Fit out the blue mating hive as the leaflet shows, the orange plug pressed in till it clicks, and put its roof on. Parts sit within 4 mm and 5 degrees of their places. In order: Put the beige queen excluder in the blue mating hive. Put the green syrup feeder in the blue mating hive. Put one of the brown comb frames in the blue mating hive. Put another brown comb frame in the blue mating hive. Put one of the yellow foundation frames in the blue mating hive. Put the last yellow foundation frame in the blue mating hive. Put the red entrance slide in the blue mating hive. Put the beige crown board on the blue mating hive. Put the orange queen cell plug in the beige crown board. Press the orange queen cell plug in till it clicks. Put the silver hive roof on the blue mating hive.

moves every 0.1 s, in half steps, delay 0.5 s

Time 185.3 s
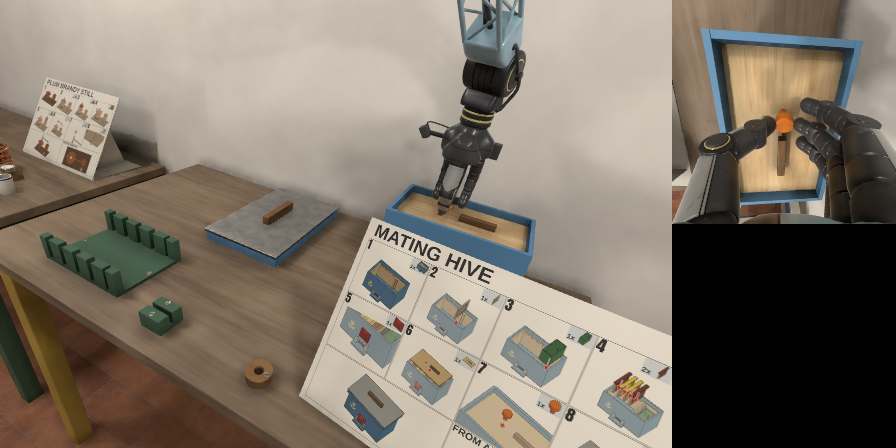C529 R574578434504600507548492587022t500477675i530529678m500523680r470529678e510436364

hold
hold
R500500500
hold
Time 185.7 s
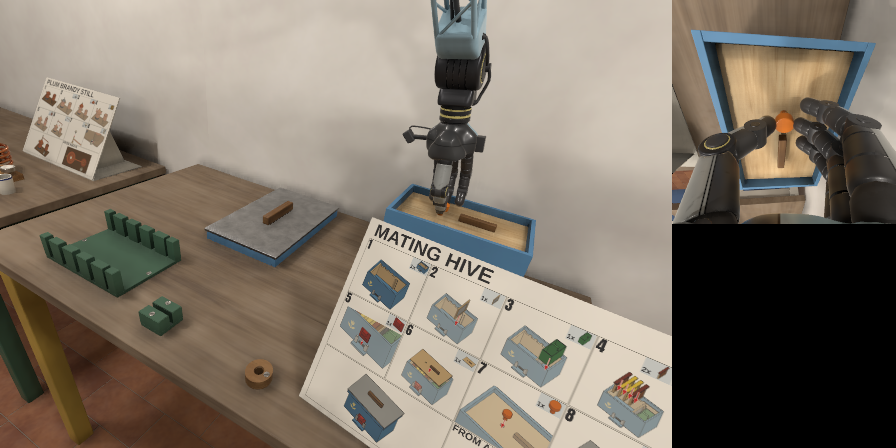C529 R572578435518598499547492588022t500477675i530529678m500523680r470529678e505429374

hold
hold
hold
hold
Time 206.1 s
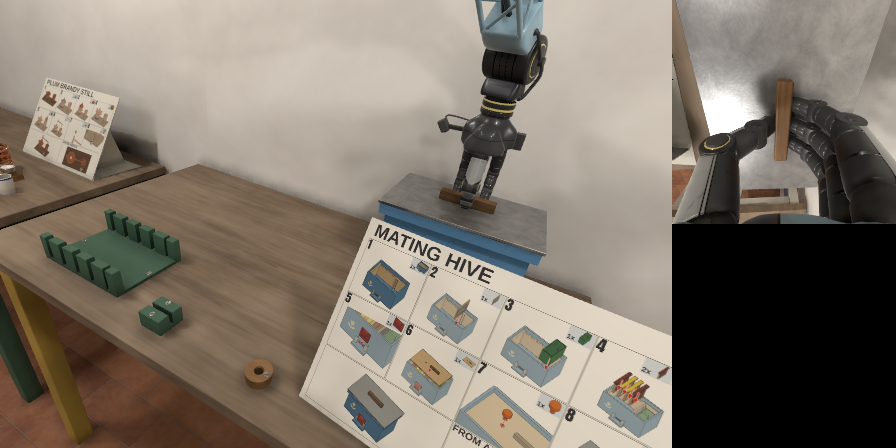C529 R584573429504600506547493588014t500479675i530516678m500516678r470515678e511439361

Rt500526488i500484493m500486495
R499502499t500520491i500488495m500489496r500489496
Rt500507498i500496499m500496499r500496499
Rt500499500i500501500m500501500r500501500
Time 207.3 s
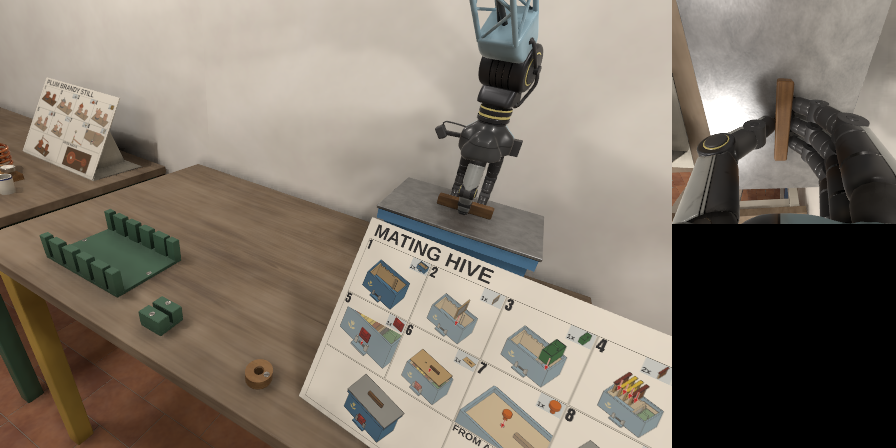C529 R584575429504600506547493588018t500477675i530518678m500518678r470517678e510441361

Rt500487501
hold
hold
R499502499t500496501
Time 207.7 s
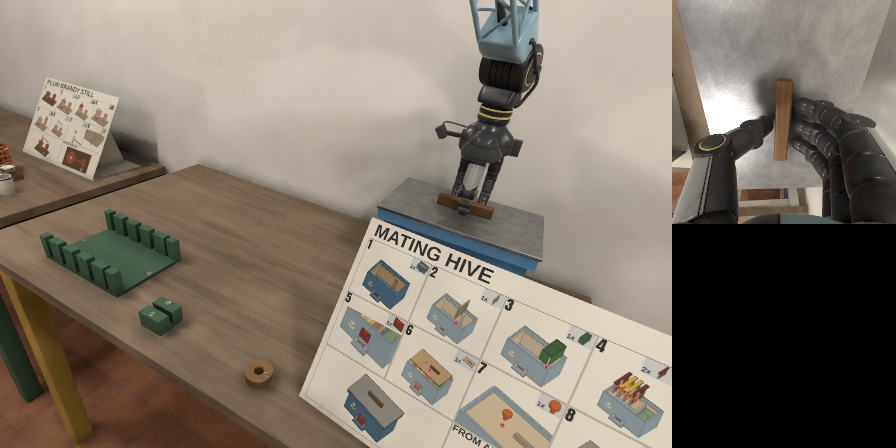C529 R584575429504600506547493588038t500468675i530529678m500529678r470528678e510441361

Rt500498501
R499500499t500499501
R499488499t500500501
R499470499t500501501
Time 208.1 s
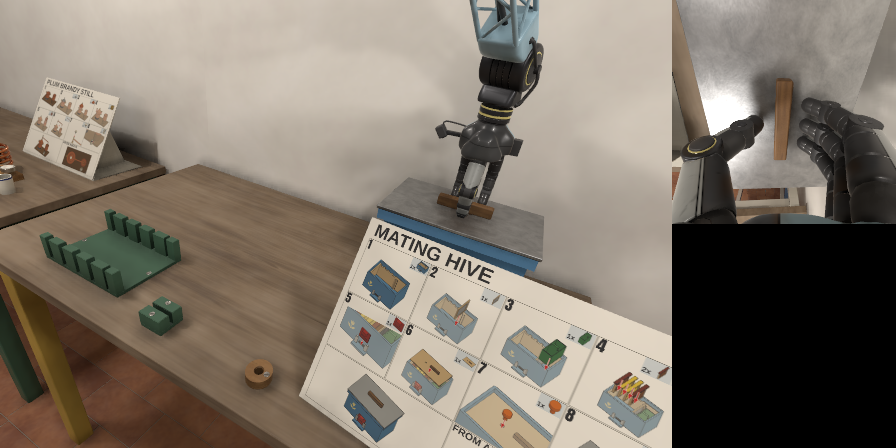C529 R584575429504600506547493588050t500458675i530531678m500532678r470531678e510441362

R500442500t500505500
R500422500t500506499e503440484
R500412500t500506499e502434480
R499414499t500505500
R500424500
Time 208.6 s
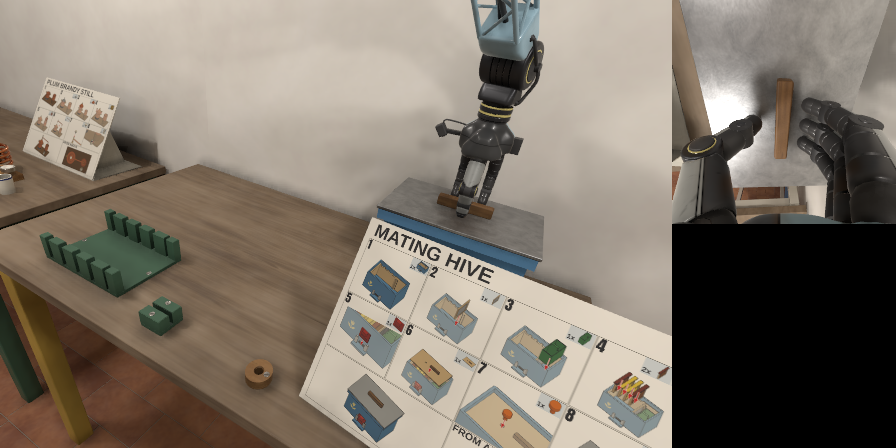C529 R584571429504600506547493588050t500458676i530531678m500532678r470531678e511438361

R500440500t500502500
R500468500
R500490500
hold
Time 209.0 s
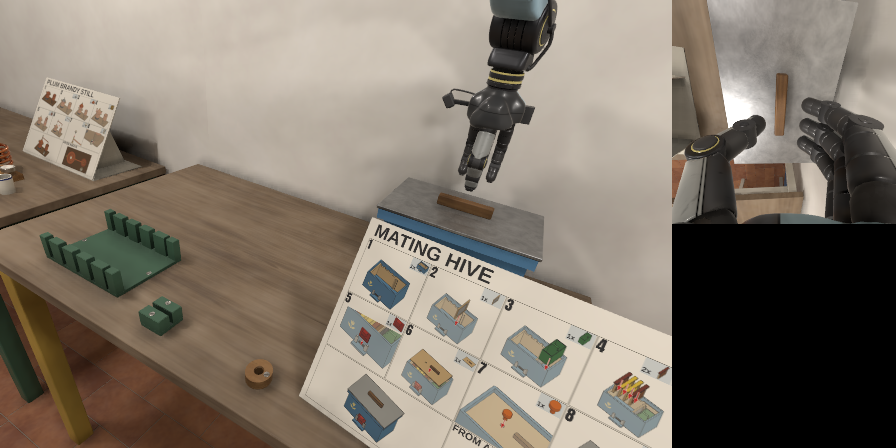C529 R584555429504600506547493588044t500464676i530531678m500532678r470531678e511423357

hold
hold
R500498500
hold
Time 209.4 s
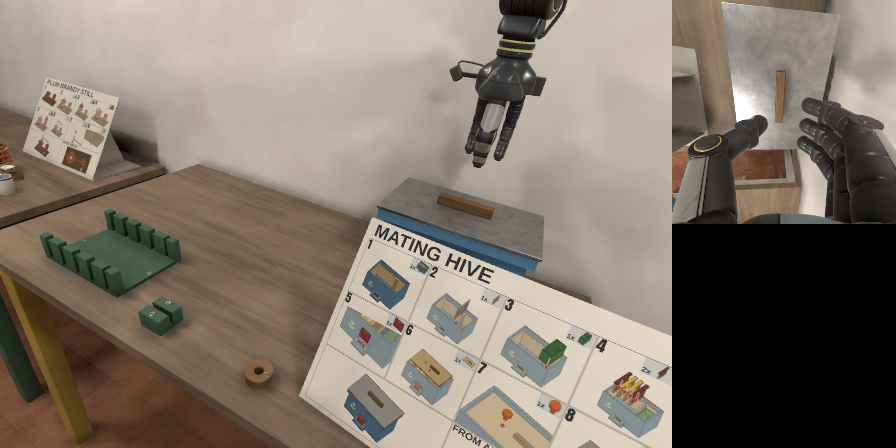C529 R584547429504600506547493588043t500466676i530531678m500532678r470531678e510418356

hold
hold
hold
hold
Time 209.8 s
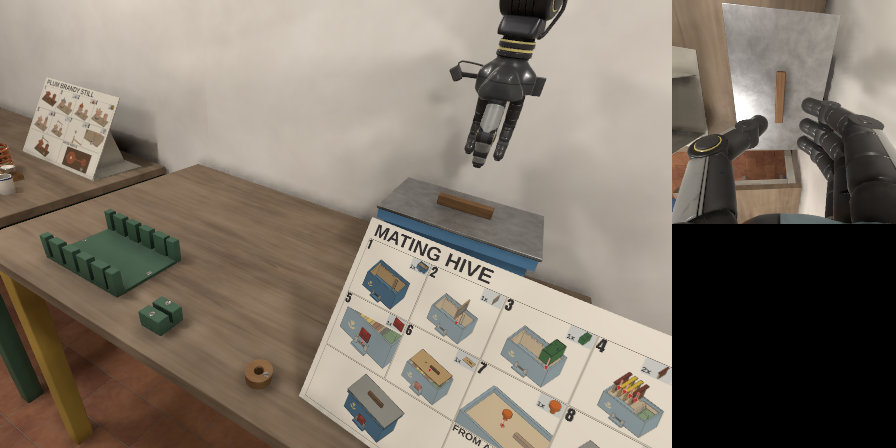C529 R584547429504600506547493588043t500466676i530531678m500532678r470531678e510418356

hold
hold
hold
hold
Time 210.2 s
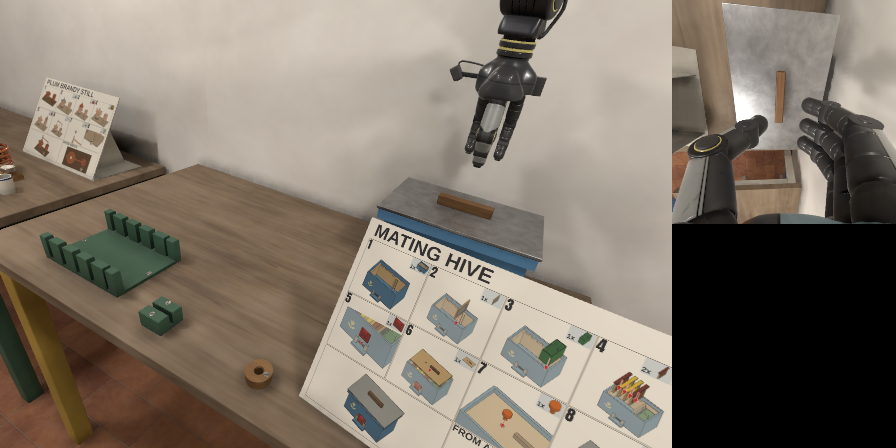C529 R584547429504600506547493588043t500466676i530531678m500532678r470531678e510418356

hold
hold
hold
hold
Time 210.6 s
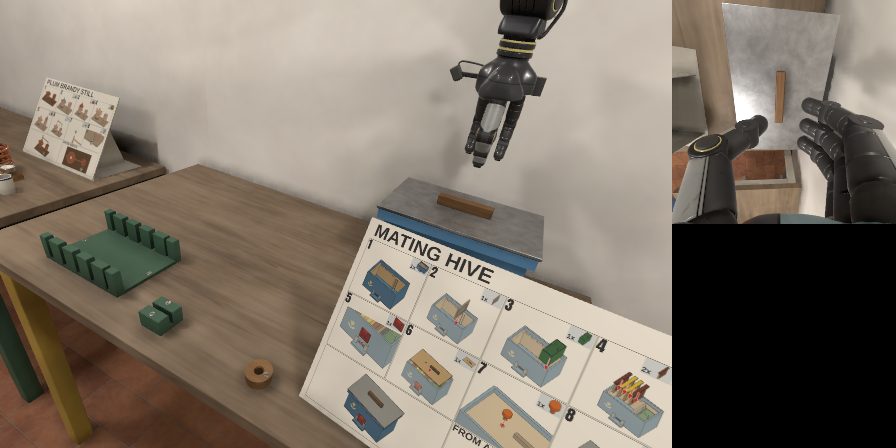C529 R584547429504600506547493588043t500466676i530531678m500532678r470531678e510418356

done
